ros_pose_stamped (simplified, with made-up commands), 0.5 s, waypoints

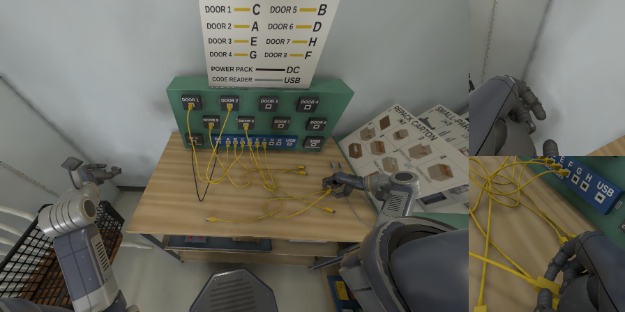R 380 -470 39, 1 35 -93, 87 46 18, 2, tips 18 34 106, 19 58 108, 6 44 63, -10 41 56, -22 41 51. L 510 350 222, 79 -31 -52, -38 -93 -3, 15, tips 17 -26 107, 17 -68 108, 7 -44 74, -10 -40 66, -21 -39 59. Base. Head -9 48. Camera 109 -14 647, 66 -11 -74, -16 -99 0
right_pose: {position: {x: 0.3801, y: -0.4702, z: 0.0388}, orientation: {x: -0.498, y: -0.848, z: -0.157, w: 0.089}}
right_gripper: {position: 0.0018}
right_thumb: {thumb_x: 0.0179, thumb_y: 0.0342, thumb_z: 0.1062}
right_index: {index_x: 0.0189, index_y: 0.0579, index_z: 0.1077}
right_middle: {middle_x: 0.0065, middle_y: 0.0442, middle_z: 0.0634}
right_ring: {ring_x: -0.0096, ring_y: 0.0410, ring_z: 0.0563}
right_little: {little_x: -0.0216, little_y: 0.0411, little_z: 0.0512}
left_pose: {position: {x: 0.5097, y: 0.3497, z: 0.2221}, orientation: {x: 0.855, y: -0.175, z: 0.481, w: 0.080}}
left_gripper: {position: 0.0146}
left_thumb: {thumb_x: 0.0167, thumb_y: -0.0263, thumb_z: 0.1065}
left_index: {index_x: 0.0171, index_y: -0.0677, index_z: 0.1080}
left_middle: {middle_x: 0.0067, middle_y: -0.0440, middle_z: 0.0736}
left_ring: {ring_x: -0.0099, ring_y: -0.0403, ring_z: 0.0659}
left_little: {little_x: -0.0210, little_y: -0.0388, little_z: 0.0593}
base: {forward: 0.0000, left: 0.0000, turn_left: 0.000}
head: {pan: -0.164, tilt: 0.834}

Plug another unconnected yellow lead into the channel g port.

right_pose: {position: {x: 0.4236, y: -0.3924, z: 0.0391}, orientation: {x: -0.137, y: -0.974, z: -0.111, w: 0.143}}
right_gripper: {position: 0.0000}
right_thumb: {thumb_x: 0.0198, thumb_y: 0.0493, thumb_z: 0.0980}
right_index: {index_x: 0.0219, index_y: 0.0438, index_z: 0.0987}
right_middle: {middle_x: 0.0065, middle_y: 0.0450, middle_z: 0.0618}
right_ring: {ring_x: -0.0106, ring_y: 0.0430, ring_z: 0.0553}
right_little: {little_x: -0.0212, little_y: 0.0412, little_z: 0.0509}
left_pose: {position: {x: 0.5104, y: 0.3492, z: 0.2217}, orientation: {x: 0.855, y: -0.175, z: 0.481, w: 0.081}}
left_gripper: {position: 0.0150}
left_thumb: {thumb_x: 0.0168, thumb_y: -0.0264, thumb_z: 0.1065}
left_index: {index_x: 0.0170, index_y: -0.0676, index_z: 0.1079}
left_middle: {middle_x: 0.0067, middle_y: -0.0440, middle_z: 0.0737}
left_ring: {ring_x: -0.0099, ring_y: -0.0404, ring_z: 0.0652}
left_little: {little_x: -0.0207, little_y: -0.0388, little_z: 0.0593}
head: {pan: -0.167, tilt: 0.834}
